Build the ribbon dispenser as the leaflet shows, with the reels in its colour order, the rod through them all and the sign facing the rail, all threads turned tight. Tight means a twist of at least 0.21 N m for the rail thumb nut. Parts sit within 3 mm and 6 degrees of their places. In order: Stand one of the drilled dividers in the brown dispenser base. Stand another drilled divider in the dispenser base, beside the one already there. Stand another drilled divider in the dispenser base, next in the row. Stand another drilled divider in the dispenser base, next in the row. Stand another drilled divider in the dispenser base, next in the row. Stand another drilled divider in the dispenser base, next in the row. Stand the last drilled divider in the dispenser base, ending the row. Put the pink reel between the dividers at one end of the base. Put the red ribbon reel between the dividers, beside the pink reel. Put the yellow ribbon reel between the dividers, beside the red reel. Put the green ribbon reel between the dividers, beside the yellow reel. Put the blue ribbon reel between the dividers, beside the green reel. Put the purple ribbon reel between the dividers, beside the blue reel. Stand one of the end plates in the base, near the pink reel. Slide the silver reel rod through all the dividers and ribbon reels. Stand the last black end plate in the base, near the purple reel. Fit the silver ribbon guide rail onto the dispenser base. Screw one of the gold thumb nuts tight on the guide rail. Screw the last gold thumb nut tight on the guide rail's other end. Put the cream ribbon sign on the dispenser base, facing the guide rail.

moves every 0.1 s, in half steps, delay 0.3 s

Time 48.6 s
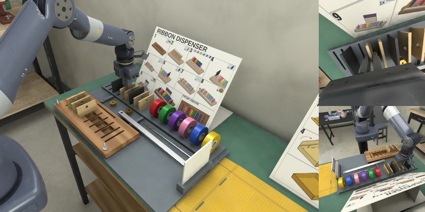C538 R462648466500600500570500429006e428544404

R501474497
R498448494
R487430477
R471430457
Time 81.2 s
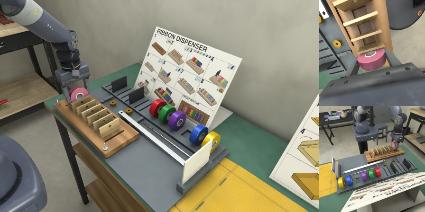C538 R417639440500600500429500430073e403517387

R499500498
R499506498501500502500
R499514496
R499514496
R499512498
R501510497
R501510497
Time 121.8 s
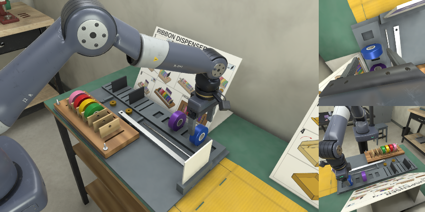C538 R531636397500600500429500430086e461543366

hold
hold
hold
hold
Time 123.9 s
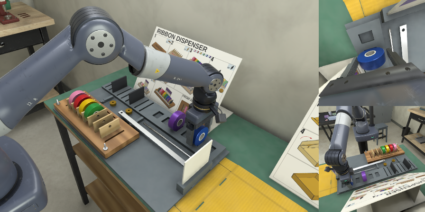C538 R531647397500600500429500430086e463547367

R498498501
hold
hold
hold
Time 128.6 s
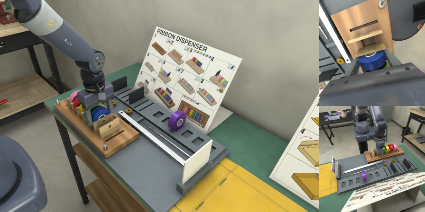C538 R444644413500600500429500430073e418514376

hold
R501502497500500500510
hold
hold
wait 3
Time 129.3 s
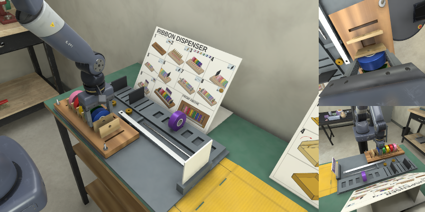C538 R444645413500600500429500430073e419514376

R500482500
R500456500
R513434500
R535424498
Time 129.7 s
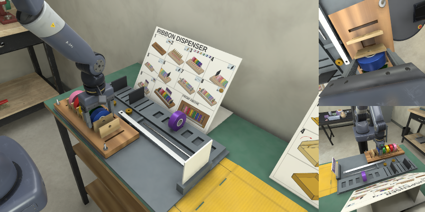C538 R444645413500600500429500430083e418514376

R563430498500500500503
R588450502
R605472502
R611486500
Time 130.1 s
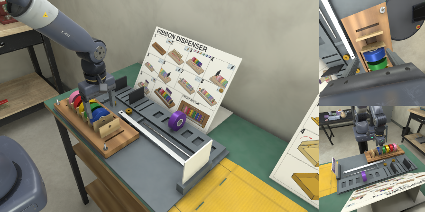C538 R447632413500600500429500430083e415510369

R611494500
R609502500
R609508500
R609514500
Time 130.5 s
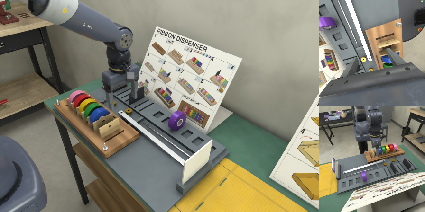C538 R472624414500600500429500430086e426514368

R607520501
R604528500
R585534500501502497500
R559538499
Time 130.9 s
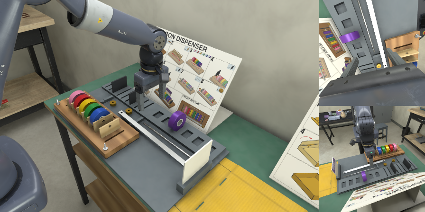C538 R496627414500600500429500430086e441525372

R532532499
R510522498
R500512500
R497508499
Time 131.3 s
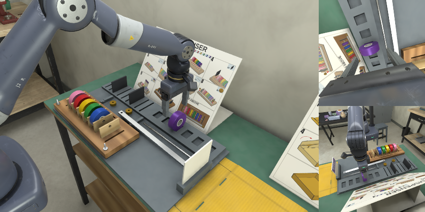C538 R512634415500600500428500430086e451536374

hold
R499500498
hold
hold
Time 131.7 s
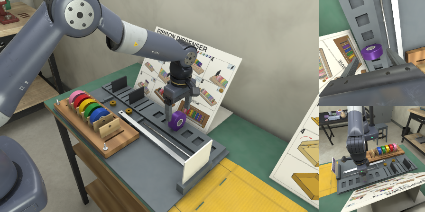C538 R513637415501600500428500430086e452537374

R497520499
R497540499500498500500
R497542499
R499530498500500500500
R499520498
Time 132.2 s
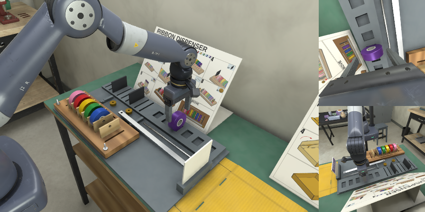C538 R513641415500600500428500430086e453539375

R499512498
hold
hold
R499498498500500500478
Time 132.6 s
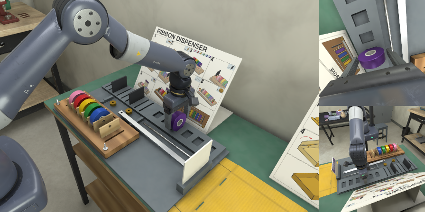C538 R513647415500600500429500430086e454542376

hold
hold
hold
hold
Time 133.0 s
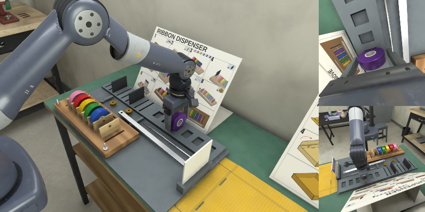C538 R513647415500600500429500430078e455542376

hold
R497470499
R491442499
R466426495
R435426492
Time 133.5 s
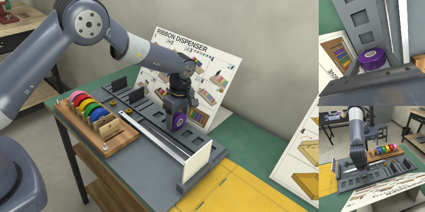C538 R513647415500600500429500430073e454540376

R412434488
R399452486
R395468486
R390476485
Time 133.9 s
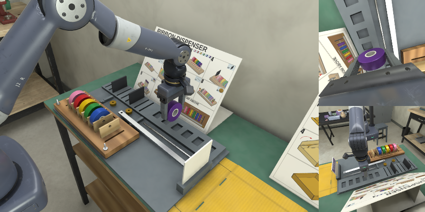C538 R504632413501600500429501430073e443526372

R390482485
R390490485
R389498483
R392506484
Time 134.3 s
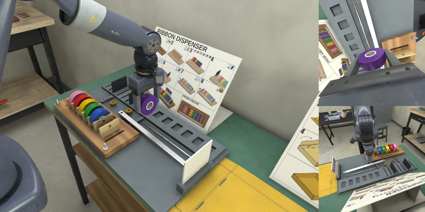C538 R480625410501600500429501430073e427514367

R410524488
R435540490
R466550493
R489550498
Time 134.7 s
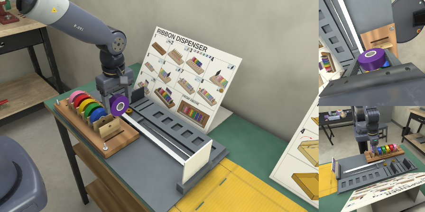C538 R457626407501600500429501430073e416508363

R499538498
R501524497
R501512497
R500506500
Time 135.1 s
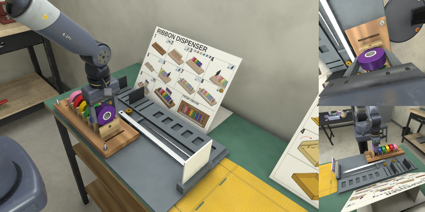C538 R450637406500600500429500430073e418511368

hold
hold
hold
R501506497
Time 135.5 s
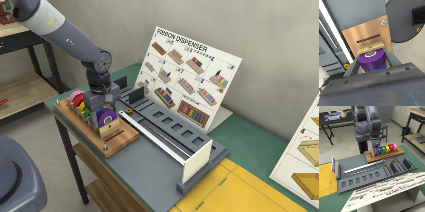C538 R450639406500600500429500430073e419511370

R500514496
R499514496501500502500
R499512498
R500510500
R499510498
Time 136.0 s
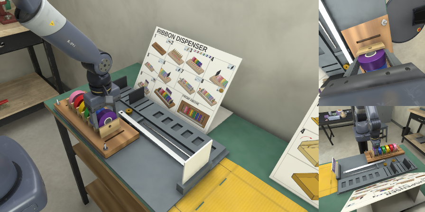C538 R451641406500600500429500430073e421513371

R499508498
R499508498
hold
hold
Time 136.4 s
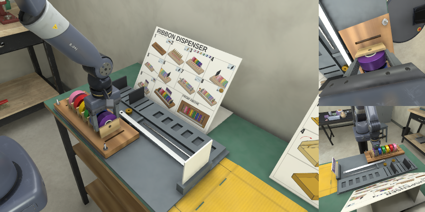C538 R450644406499600500429500430073e422514372

R499502498502500499510
hold
hold
hold
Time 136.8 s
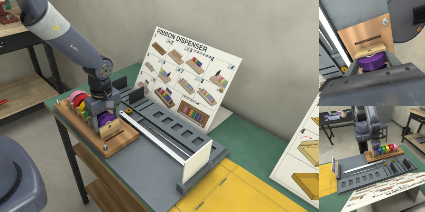C538 R451644406500600500429500430073e422514372

R499494498
R499470498
R500444500
R501424502500498500500
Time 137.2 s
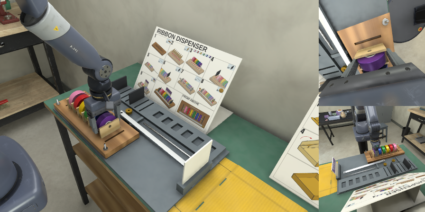C538 R450645406500600501429500430083e422514372

R501418508500494500500
R502428540500486500500
R503450571498474501460
R502468593498462501460
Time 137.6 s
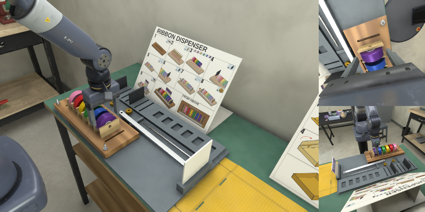C538 R450634406500600501429500430083e417509366

R503480595500452500460
R501490585500448500460
R502494574500446500460
R503496565503446501463
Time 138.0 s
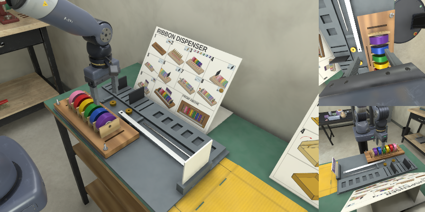C538 R451621423500600500447500415066e414510371

R501498561503446501500
R501502559500446500500
R500504558500446500500
R502504559500446500500
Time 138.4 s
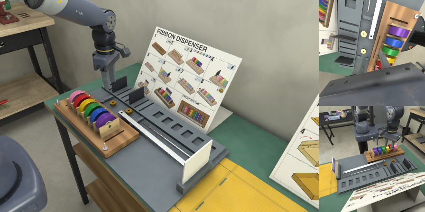C538 R451620439500600500486500401030e416515380

R502506563502446499500
R503512571502446499500
R501520578500446500500
R503532582500452500500
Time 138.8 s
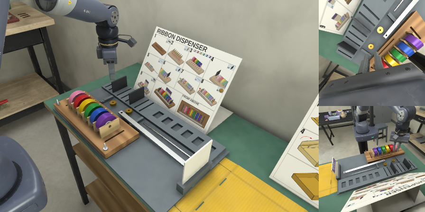C538 R451621452500600499527499404016e418522389

R503544582502460499500
R502548557502472499500
R500546530500482500500
R499532509
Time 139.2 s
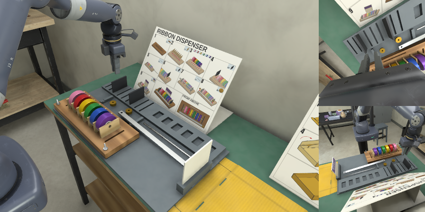C538 R451627470500600499561499421016e420536402

R500520500502498499500
R501510497
R501504497
hold
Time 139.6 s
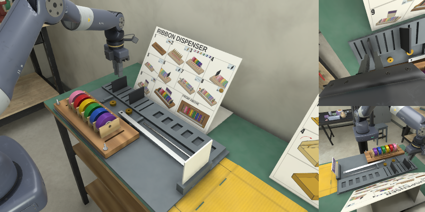C538 R451636477500600499570499429016e421543406

hold
hold
hold
R499498496
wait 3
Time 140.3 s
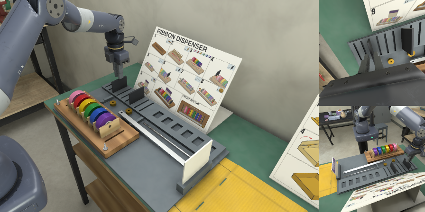C538 R451637477501600499570499429016e421543407

R500510496
R500522496
R499524496
R499518498
R499512498
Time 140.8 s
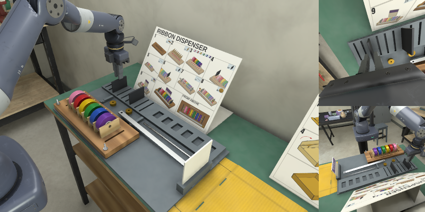C538 R451638477501600499570499429016e421543407

R499506498
hold
hold
R501498497501500502484
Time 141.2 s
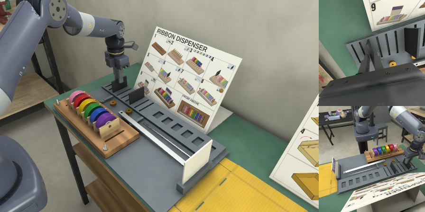C538 R451643477501600499570499429016e422546408

hold
hold
hold
hold
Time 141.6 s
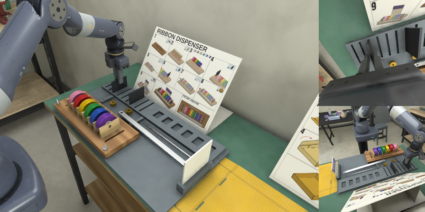C538 R451643477500600499570500429011e422546408

hold
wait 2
R499472498
R496446495
R479426482
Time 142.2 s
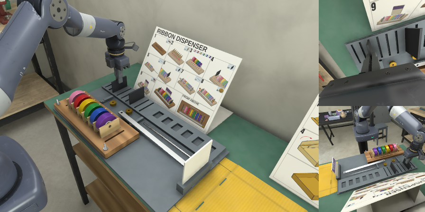C538 R451643477500600500570500429005e422546408

R459424468
R439434456
R425454447
R417470441
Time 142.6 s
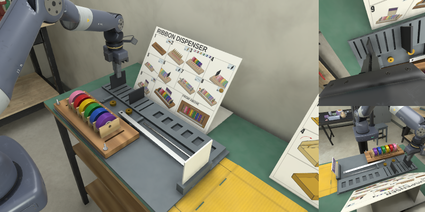C538 R449634475500600500570500429005e420540405

R416482439
R415494437
R416506439
R419522442
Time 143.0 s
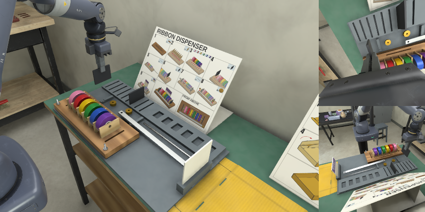C538 R432623463500600500570500429005e408521392

R430538449
R455542465
R479538482
R493528494500500500500
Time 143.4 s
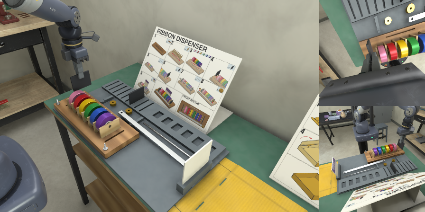C538 R414626450500600500570500429005e400515386

R499518496
R501510497
R501504497
hold
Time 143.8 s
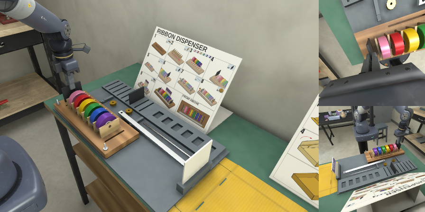C538 R409634447500600500570499429005e399517388

hold
hold
R500506500
R500512500
R499512498
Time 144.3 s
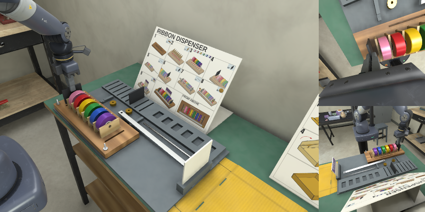C538 R409635447500600500570500429005e399517388

R501510497
R501512497
R501516497
R499514498
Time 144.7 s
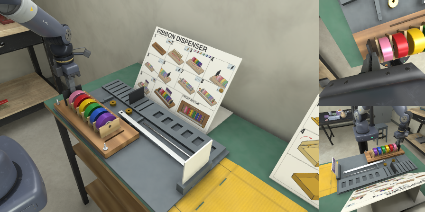C538 R409638447500600500570500429005e399518390

R499508498
hold
R501500497
hold
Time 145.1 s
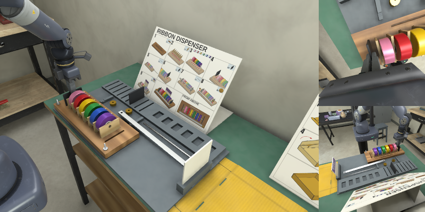C538 R409641447500600500570499429005e400520392

hold
R501500497500500500511
hold
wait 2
R499484498
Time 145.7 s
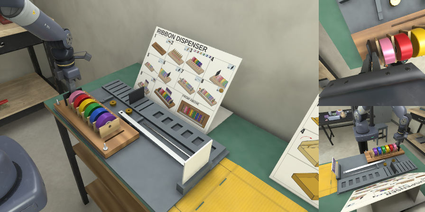C538 R409641447500600499570500429014e400520392

R499460498
R507444495
R517442489500504500500
R540452477500508500500
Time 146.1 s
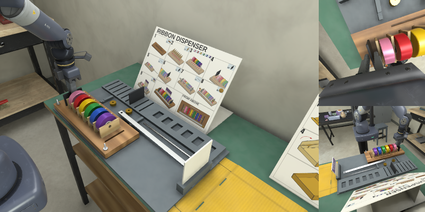C538 R409639447500600499570500429016e399518390

R568470460499514498500
R588486450499520498496
R591496447499526498500
R593500446499532496500
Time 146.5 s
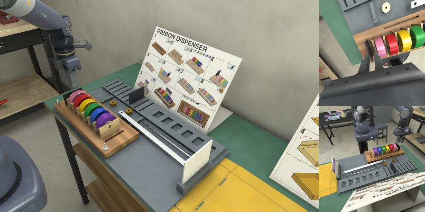C538 R413628445500600500568500427016e400514384

R593502446500536496500
R593504446500542496500
R591506447500548494500
R588508450500552494500
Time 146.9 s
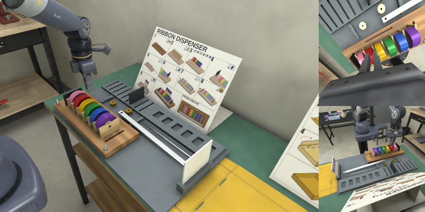C538 R436627433502600499550498413012e410512376

R583508452500552494500
R581508453500552494500
R583510452500554494500
R583512452500554494500
